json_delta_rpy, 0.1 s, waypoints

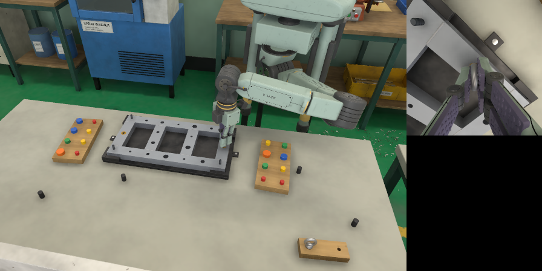R 552 -59 67, 0 0 -100, 48 88 0, 7. Base. Camera 1320 262 806, -67 -35 -66, -47 88 1

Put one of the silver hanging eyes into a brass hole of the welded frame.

{"arm": {"position": {"x": 0.4, "y": -0.3, "z": -0.2}, "rotation": {"roll": 0.0, "pitch": 0.1, "yaw": -27.0}, "grip": 0.00}, "base": {"forward": 0.3, "left": 0.5, "turn_left": 0.0}}
